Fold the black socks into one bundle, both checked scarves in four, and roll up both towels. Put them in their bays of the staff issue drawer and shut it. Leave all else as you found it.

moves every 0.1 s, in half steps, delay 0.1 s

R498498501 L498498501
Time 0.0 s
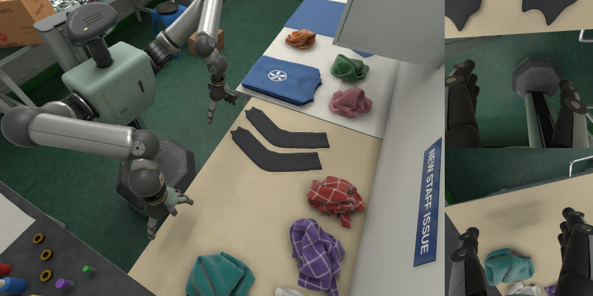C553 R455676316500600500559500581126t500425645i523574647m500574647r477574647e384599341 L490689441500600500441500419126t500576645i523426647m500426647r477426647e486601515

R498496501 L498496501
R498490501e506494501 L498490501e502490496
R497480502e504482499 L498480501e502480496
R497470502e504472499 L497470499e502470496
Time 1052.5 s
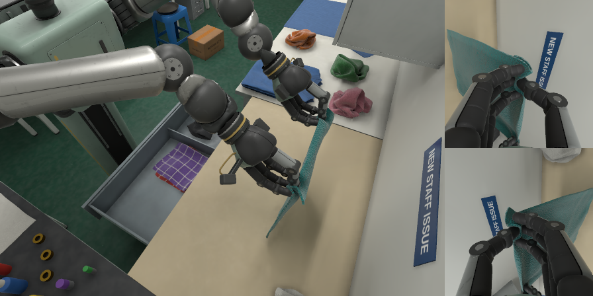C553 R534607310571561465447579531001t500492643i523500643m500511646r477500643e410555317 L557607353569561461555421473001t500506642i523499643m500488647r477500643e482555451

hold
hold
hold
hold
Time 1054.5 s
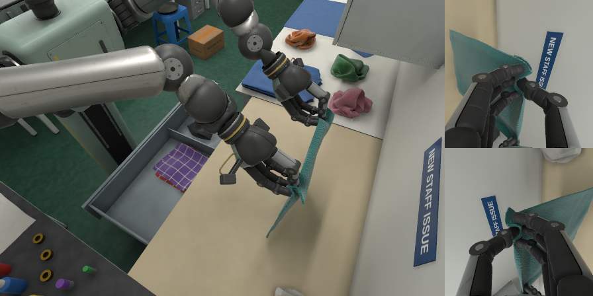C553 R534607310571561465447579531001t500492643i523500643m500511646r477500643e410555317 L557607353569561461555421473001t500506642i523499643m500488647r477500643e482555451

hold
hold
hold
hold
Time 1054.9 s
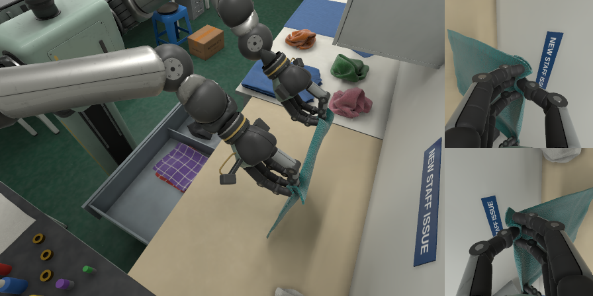C553 R534607310571561465447579531001t500492643i523500643m500511646r477500643e410555317 L557607353569561461555421473001t500506642i523499643m500488647r477500643e482555451

hold
hold
R491510505501500502500 L489510506501500502500
R482524509 L481524510502500504500
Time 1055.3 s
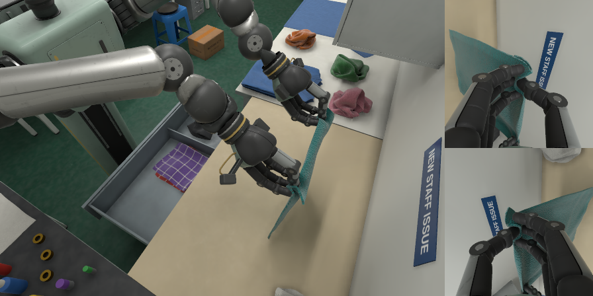C553 R534607310571561465447579531001t500492643i523500643m500511646r477500643e410555317 L557607353569561461555421473001t500506642i523499643m500488647r477500643e482555451

R479530511502500504500 L480530513502500504500
R478530510502500504500 L480530513502500504500
R479528511502500504500 L478530514502500504500
R477530512503500505500 L477530512502500504500e503504501
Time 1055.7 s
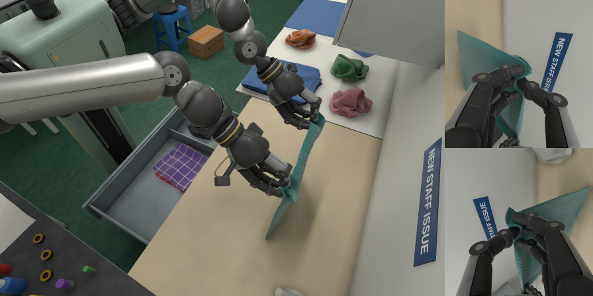C553 R530613312569564465445577532001t500492643i523500643m500511646r477500643e409556315 L553613355567564462557423471001t500506642i523499643m500488647r477500643e483557454

R477528512 L477526512502500504500
R474528511502500504500 L475526513503500505500
R474526511503500505500 L476528515504500507500
R475526513504500507500 L476528515504500507500
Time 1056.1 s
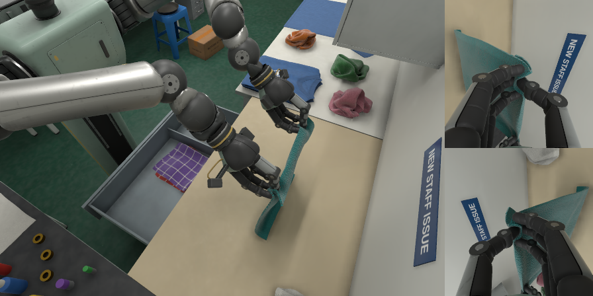C553 R525620314567566466442575533001t500492643i523500643m500511646r477500643e408558312 L548620357565566463559425470001t500506642i523499643m500488647r477500643e484557456

R476528515505500509500 L474528516504500507500
R474528514505500509500r500496498e503502501 L474526514505500509500
R472526515505500509500 L472526515505500509500
R472524515504500507500 L472526515504500507500
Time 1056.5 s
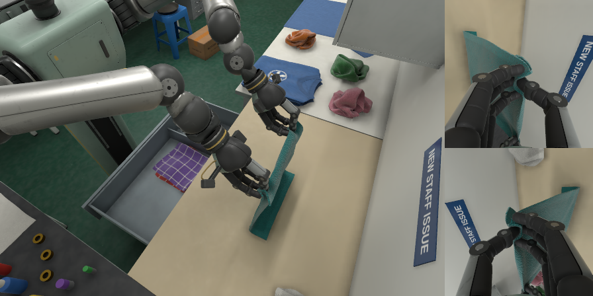C553 R520627317563571469438570535001t500492643i523500643m500511646r477500643e407559312 L543627360561571465564430468001t500506642i523499643m500488647r477500643e485559457

R472526515504500507500 L470528516504500507500
R470528516505500509500 L470528516505500509500
R470528516505500509500 L470526516505500509500
R470528516505500509500 L470526516505500509500
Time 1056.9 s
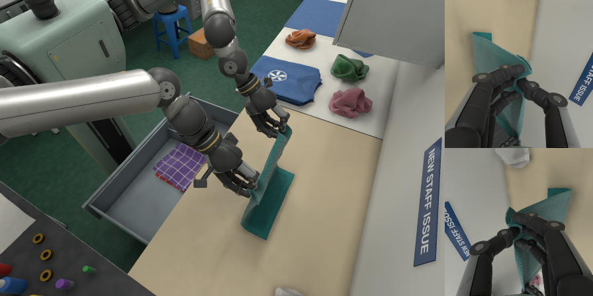C553 R514633320558576471434565537001t500492643i523500643m500511646r477500643e406560310 L537633363557576468567435465001t500506642i523499643m500487647r477500643e486560458

R470526516505500509500 L470526516505500509500
R470526516504500507500t500518490 L470526516505500509500t500483491
R470526516504500507500 L470528516504500507500
R470526516505500509500 L470528516504500507500
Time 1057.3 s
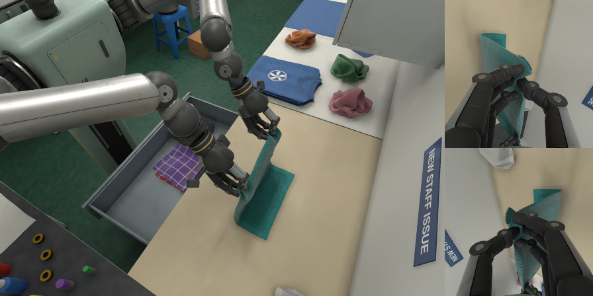C553 R508640324554580474430560539001t500493643i523500643m500511646r477500643e406561309 L531639367551580470571441463000t500505642i523499643m500487647r477500643e486561459

R470528516505500509500t500518490m500484494 L471528518505500509500i500504498
R470530516505500509500i500497499 L468528517505500509500r500505498
R472528515505500509500 L470526516505500509500m500517493
R470528516506498511500 L470528516506500511500e501504497
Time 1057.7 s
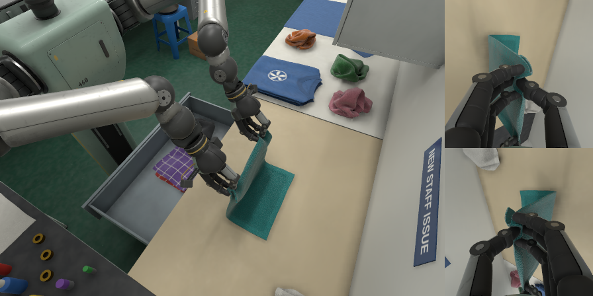C553 R502646327548584476426554541001t500493643i523500643m500512647r477500643e406563308 L525646370547584473575446461000t500505642i523499643m500487647r477499643e487563461

R470528516506498511500t500518490 L473530517507500512500
R472530515506500511500e505508502 L472528515507500512500
R472532515507500512500 L470530516506500511500
R472530515507500512500 L472530515506500511500
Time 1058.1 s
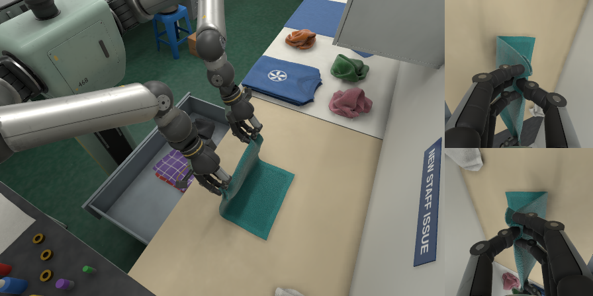C553 R496653330542589480422546543001t500493643i523500643m500512647r477500643e406565307 L519653373539589477579455459000t500505642i523499643m500487647r477499643e488565460

R472530515506500511500 L472530515507500512500
R472530515506500511500 L472530515507500512500
R470530516508500511500 L470532516506500511500
R470530516508500511500 L470530516506500511500
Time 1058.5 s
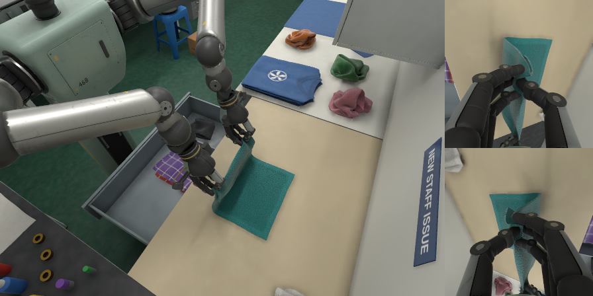C553 R490660333534593484419537545001t500493643i523500643m500512647r477500643e407568306 L513660376531593481582463457000t500505642i523499643m500487647r477499644e489568460

R472530515506500511500t500518490 L470528516506500511500
R472530515506500511500 L470528516506500511500
R470528516506498511500 L471530518507500512500
R470528516506498511500 L471528518507500512500m500518493
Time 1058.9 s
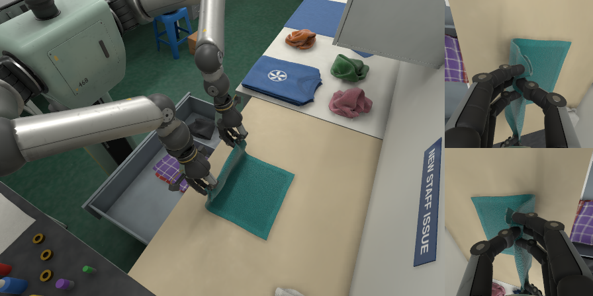C553 R484667337526596489416528546001t500494643i523500643m500512647r477500643e407571306 L506667380524596485585472455000t500505642i523499643m500487647r477500643e490571460

R470526516506500511500 L470526516506500511500
R468526517507500512500 L468526517507500512500
R468524517508500514500 L470524516508500514500
R468524517509500518500e509512504 L468522517508500516500
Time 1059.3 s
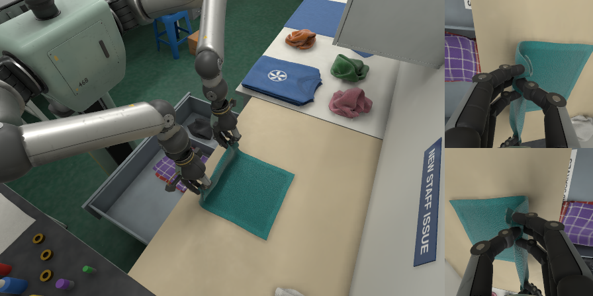C553 R477673340518598494414519547001t500494643i523500643m500512647r477500643e408574305 L500673383515598490587482454000t500504642i523499643m500486648r477499643e491574460

R468524517510500519500m500482493e514512509 L468522517509500518500
R468522517509500518500 L468522517510502519500
R466522518509500518500 L466522518510502519500
R466522518509498518500 L466520518509500518500
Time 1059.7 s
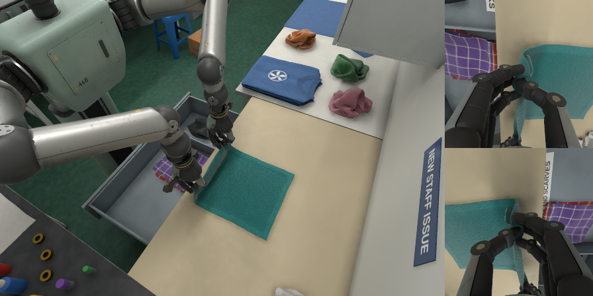C553 R470679344504600501412504548001t500494643i523500643m500513647r477500643e410577306 L493679387502600497588497453000t500504642i523499643m500486648r477499643e491578458

R465522519510498519500 L465520519509500518500e501514488
R467518515509500518500 L469518519508500516500e500514487
R478510510506500511500 L480510513506500511500e500510491
R491502505r500495498 L491502505e500504496
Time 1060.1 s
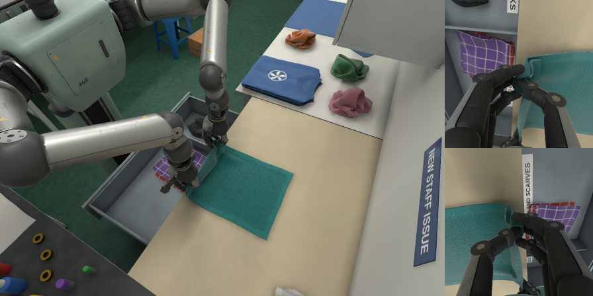C553 R463684348491599508412488547001t500494643i523500643m500513648r477500643e411581306 L486683391489599504587511453000t500504642i523499643m500486648r477500643e491581456

hold
Lt500484491
Ri500497499
hold
R502500499504500507500t500518490 L500500500504500507500i500504499
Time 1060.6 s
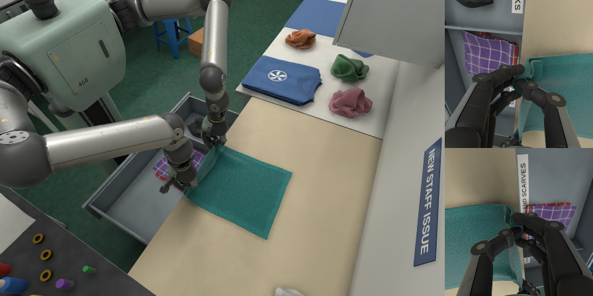C553 R462684349489599509412487546001t500494643i523500643m500513648r477500643e411581306 L485684391487599504587513453000t500504642i523499643m500486648r477500644e491581456

R504504498508500514500 L504504498508500514500
R504508495510500519500i500497498 L508506498509500518500
R504508495510500519500i500496498 L508508498510500519500i500505498r500506498
R505506497510500519500 L505506497510500519500
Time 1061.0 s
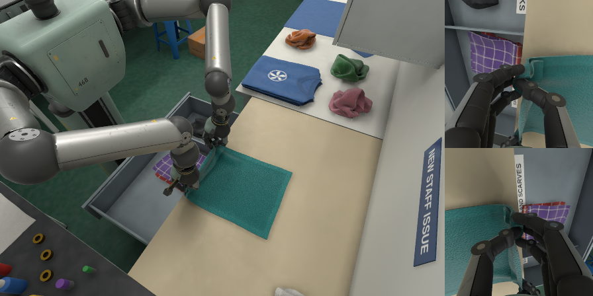C553 R463685348481597514414477545001t500495643i523500643m500513648r477500643e415583310 L486685391479597509585523453000t500504642i523499643m500486648r477499644e491582452

R503508496510500519500e537508544 L505506497510500519500r500506497e484510445
R504510495508500516500e537502548 L505508497508500516500m500520493
R507508496507500512500e533506546 L507508496507500512500e479506448
R507510496506498511500 L509508495506500511500m500520492
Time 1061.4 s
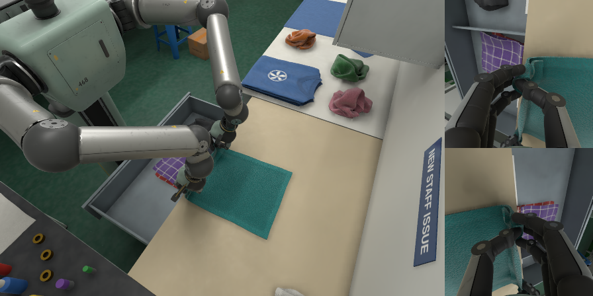C553 R464687347468592521418462543001t500495643i523499642m500513648r477500643e421584317 L487686390465592516581538455000t500504642i523500643m500486648r477500644e488585442

R506510494506498511500 L512508496506500511500t500483490r500506497
R506508494504500512500 L510510497506500511500
R507510496504500512500 L507510496506500511500
R509508495503500505500 L509508495e477514453
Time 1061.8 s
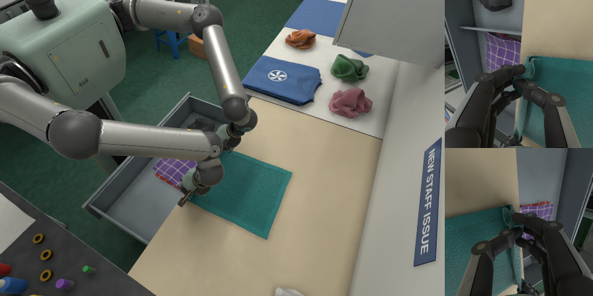C553 R466689346460588524421453540001t500495643i523499642m500513648r477500643e427588326 L490689389458588520577547457000t500504642i523500643m500486649r477500644e484588431

R507508496 L507508496500500500500
R504508495499500498500 L507506496498500496500
R504510495 L505508497
R504506498499500498500 L504506500
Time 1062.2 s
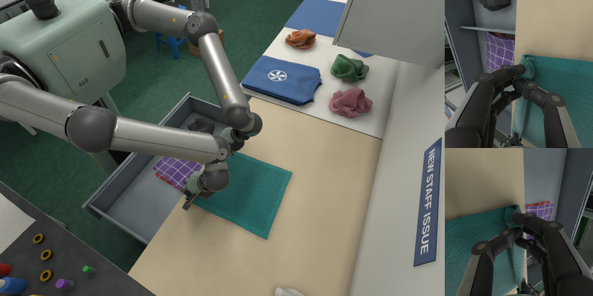C553 R469691345458587525422451540001t500495643i523499642m500513648r477500643e431591332 L492691388456587521576549457000t500504642i523500643m500486649r477500644e481590426

hold
hold
R496498500
hold
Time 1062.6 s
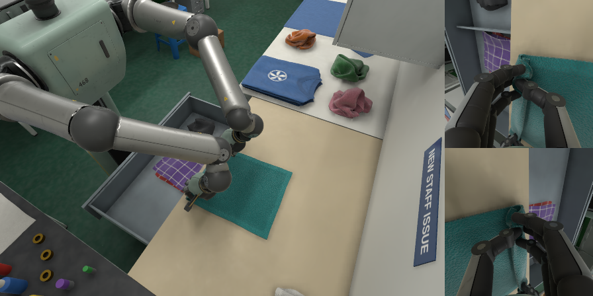C553 R470692344458587525422452540001t500495643i523499642m500513648r477500643e431592333 L493692387456587521576549457000t500504642i523500643m500486649r477500644e480591425

hold
hold
R494500501 L496498505
hold
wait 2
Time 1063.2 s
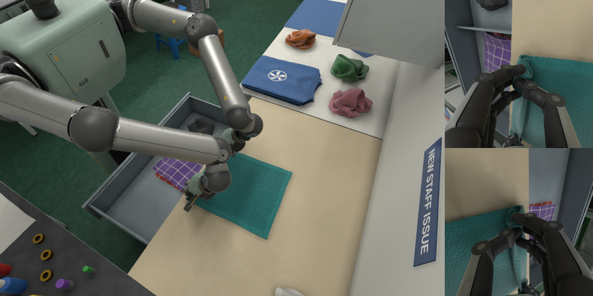C553 R470692344458587525422452540001t500495643i523499642m500513648r477500643e431592333 L493692387456587521576549457000t500504642i523500643m500486649r477500644e481590426

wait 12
R497502499499502498500 L501502502499500498500
R499506498 L503506501498500496500
R499506498498500496500 L502508499
R502506499 L503508501499500498500
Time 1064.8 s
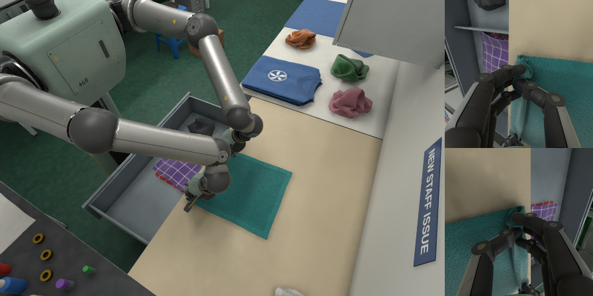C553 R470693344459588525422453541001t500495643i523498642m500513648r477500643e431592332 L493693387457588520577547457000t500504642i523500643m500486649r477500644e481591426

R501506497498500496500 L503506501498500496500
R502506499 L501506502
L498504501
R497502499
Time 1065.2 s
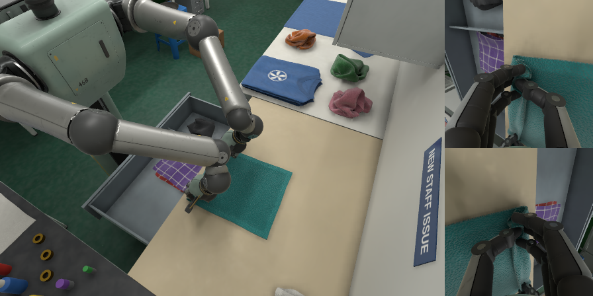C553 R471695344461589524421454541001t500495643i523498642m500513648r477500643e430593332 L494694387459589520578546457000t500504642i523500643m500486649r477500644e481592426

hold
hold
R496500500495500496500t500515491i500498499m500482493r500496498 L497500504497498495500t500485492i500503499m500519493r500505498
R496498500493500490500t500512493i500500501m500484494r500498499 L497500504494498489500t500489494i500501500m500517494r500503499
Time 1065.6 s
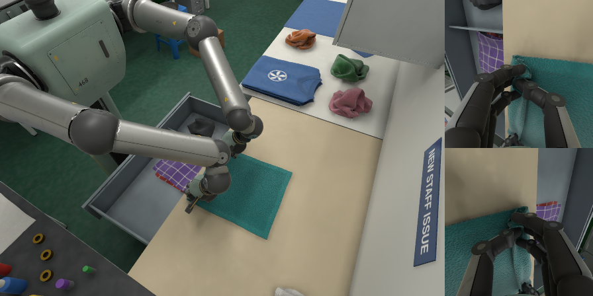C553 R471695343461589524421455541001t500495643i523498642m500513648r477500643e431594332 L494694386459589519578545457000t500504642i523500643m500486649r477500644e481592425

R497496499491500482500t500510495i500502501m500485495r500499500 L498500505492500481500t500491495i500500501m500515494r500502499
R497498499489500479500t500509496m500486495r500499500 L497500504490500478500t500492496r500502499
R497498499488502477500t500505497i500503501m500488496r500502500 L498498501488500477500t500495498i500498501m500512496r500499500
R500498500488502477500t500499500i500507502m500493497r500506501 L499500503489500479500t500501500i500495501m500508497r500496501
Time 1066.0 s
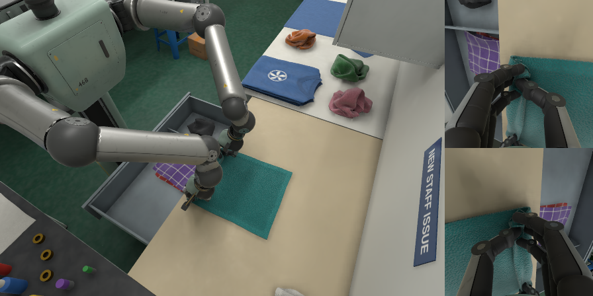C553 R471695343473595517416468544001t500495643i523500643m500513648r477501644e425590322 L494694386471595513583532454000t500504642i523499644m500486649r477499645e486588436

R500498500489500479500t500494502i500510503m500497499r500509503 L499500503489500479500t500507502i500491502m500504498r500491502
R498498501490500481500t500494502m500496499 L498502501490500481500i500493502m500506498r500494502
R498498501491502482500t500493501i500509502m500498498r500509502 L498502501491500482500t500509502i500491501m500503497r500492501
R499498503491502482500t500495501i500507502m500497498 L498500501491498482500i500493502m500504498r500494501
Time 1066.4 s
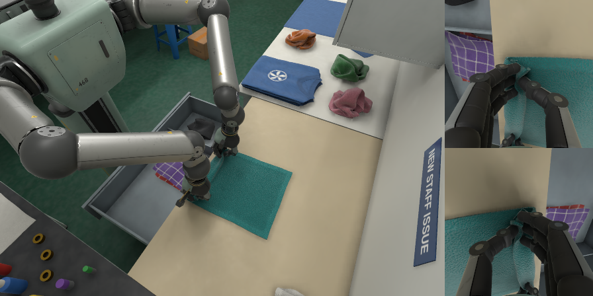C553 R471695343488599509413485546006t500489645i523508646m500513648r477508646e419587314 L495694387486599506587515453005t500509644i523492646m500487648r477493646e489585445

R501498502492500481500t500495501i500509502m500500498r500509501 L499500498489498483500t500508501i500491501m500501498r500491501
R502498499492500481500t500498500m500500499 L499502498489500483500t500504501
R502500499491500482500t500497500i500508501m500503499r500508501 L500502500491500482500t500503500i500492501m500498499r500491501
R502502499492500484500i500505500r500505500 L502502499493500483500t500501500i500493501m500498499
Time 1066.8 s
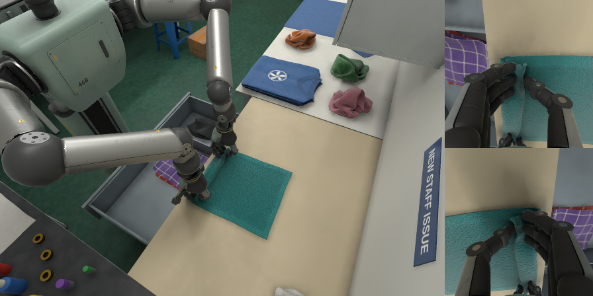C553 R472695343501600503412500547011t500485645i523516647m500513646r477516647e415585309 L495694386498600498588501453012t500516645i523486646m500487646r477486646e491584451

R502502499492500486500t500496500i500506500m500504500r500506500 L502502499492500486500t500502499i500492500m500496499r500491500
R502502499493500488500t500498500r500504500 L502504499493500488500t500502500
R504502498494500489500t500496500i500506500m500504500r500505500 L503504501494500489500t500504500i500493500m500496500r500492500
R504502498495502491500i500504500 L502504499495500491500i500494501m500496500r500493501
